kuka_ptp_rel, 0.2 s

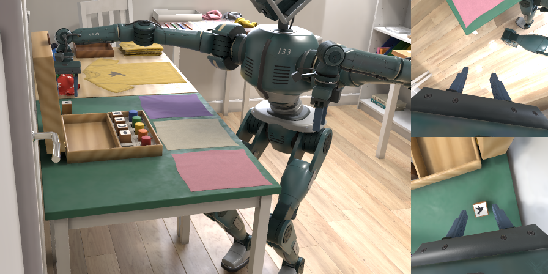R joints 101 64 -114 32 -58 85 -85, 482 -631 837, 20 24 -95, 77 -64 0, 57. L joints 130 70 -109 116 -70 101 -34, 368 315 955, 0 0 -100, -98 -17 0, 50. Torso joints 249. Base. Camera 1737 826 1525, -76 -50 -41, -57 82 6

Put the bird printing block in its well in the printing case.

R: PTP_REL {A1 -1.16, A2 -0.48, A3 0.27, A4 -0.92, A5 0.56, A6 -0.37, A7 -0.57}
L: PTP_REL {A1 -0.03, A2 -0.06, A3 -0.01, A4 -0.06, A5 0.00, A6 -0.02, A7 -0.01}
